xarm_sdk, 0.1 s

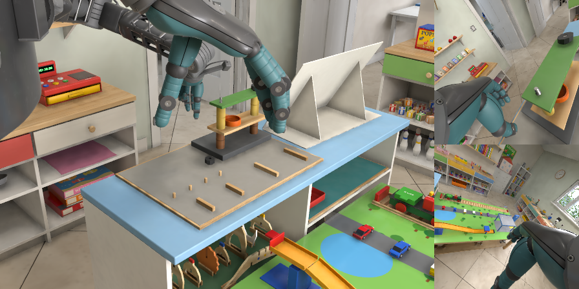R 388 -361 485, 0 0 -100, 100 0 0, 96, tips 15 -12 123, 21 106 124, 4 106 125, -13 107 122. L 382 472 150, 0 0 -100, 21 -98 0, 46, tips 15 -16 124, 23 -77 125, 6 -78 125, -10 -40 66. Base. Camera 351 -829 682, 7 89 -44, 100 -7 1
right.set_servo_cartesian([387.6, -361.0, 484.6, -179.9, 0.0, 90.1])
right.set_gripper_position(850)
right.move_thumb(14.9, -12.0, 123.1)
right.move_index(21.1, 105.6, 124.2)
right.move_middle(4.0, 106.3, 125.3)
right.move_ring(-12.5, 106.7, 121.6)
left.set_servo_cartesian([381.7, 471.6, 149.8, -180.0, 0.0, 11.9])
left.set_gripper_position(410)
left.move_thumb(15.3, -16.3, 124.5)
left.move_index(23.5, -77.5, 125.3)
left.move_middle(6.0, -77.7, 125.2)
left.move_ring(-10.2, -40.0, 66.1)
base.move(0.0, 0.0, 0.0)

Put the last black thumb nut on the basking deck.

right.set_servo_cartesian([387.6, -361.2, 485.0, -180.0, 0.0, 90.1])
left.set_servo_cartesian([404.8, 434.8, 117.2, -180.0, 0.1, 19.4])
left.set_gripper_position(413)
left.move_thumb(15.4, -16.2, 124.5)
left.move_middle(6.0, -78.4, 125.1)
left.move_ring(-10.2, -40.2, 65.7)
